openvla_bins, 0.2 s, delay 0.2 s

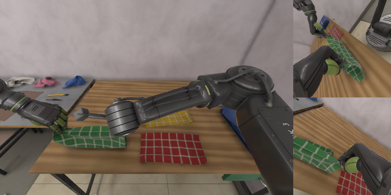R -95 124 448, -15 76 64, 1 -64 77, 0, tips 15 48 123, 23 53 126, 3 48 126, -12 47 122, -28 49 109. L -346 126 445, 4 66 75, -98 -11 14, 0, tips 12 -46 123, 22 -48 125, 5 -53 128, -13 -47 122, -28 -49 109. Base. Head 0 36. Camera 1295, 0 -80 -60

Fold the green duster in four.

127 134 128 127 129 128 0 128 128 128 128 128 128 128 128 128 128 128 128 128 128 128 128 134 128 128 128 128 0 128 128 128 128 128 128 128 128 128 128 128 128 128 128 128 128 128 128 128 128
